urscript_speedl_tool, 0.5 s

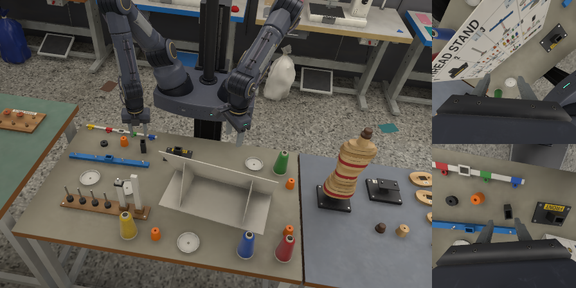R -271 984 1051, 0 100 0, 100 0 8, 46. L 115 808 862, 0 100 0, -47 0 88, 60. Base. Camera 1099, 4 70 71, 100 -6 0

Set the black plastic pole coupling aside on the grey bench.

speedl(in_tool([0.002, 0.023, 0.044, 0.00, -0.01, -0.04]), a=5) # right
rq_move(148) # right
speedl(in_tool([-0.114, -0.087, 0.060, -0.01, 0.01, 0.69]), a=5) # left
rq_move(115) # left
set_base([0.000, 0.000, 0.000])
